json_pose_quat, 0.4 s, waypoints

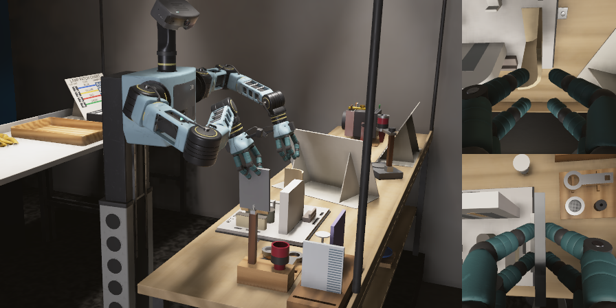R 373 -43 214, 46 4 -89, -10 -99 -10, 3, tips 18 -9 130, 19 10 130, -19 10 131, -19 -9 130. L 418 333 179, 37 -7 -93, 14 99 -2, 19, tips 19 17 131, 19 -18 131, -19 -17 131, -19 17 131. Base. Camera 838 -1803 743, -29 92 -25, 95 30 2
{"right": {"position": [0.373, -0.043, 0.214], "rotation": [0.036, -0.970, 0.059, -0.234], "gripper": 0.003, "thumb": [0.018, -0.009, 0.130], "index": [0.019, 0.010, 0.130], "middle": [-0.019, 0.010, 0.131], "ring": [-0.019, -0.009, 0.130]}, "left": {"position": [0.418, 0.333, 0.179], "rotation": [0.189, 0.069, 0.979, -0.025], "gripper": 0.019, "thumb": [0.019, 0.017, 0.131], "index": [0.019, -0.018, 0.131], "middle": [-0.019, -0.017, 0.131], "ring": [-0.019, 0.017, 0.131]}, "base": [0.000, 0.000, 0.000]}

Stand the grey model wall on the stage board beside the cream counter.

{"right": {"position": [0.332, 0.014, 0.148], "rotation": [0.057, -0.970, 0.061, -0.229], "gripper": 0.000, "thumb": [0.018, 0.016, 0.115], "index": [0.019, -0.026, 0.103], "middle": [-0.019, -0.028, 0.102], "ring": [-0.019, 0.028, 0.102]}, "left": {"middle": [-0.019, -0.018, 0.131], "ring": [-0.019, 0.018, 0.131]}}
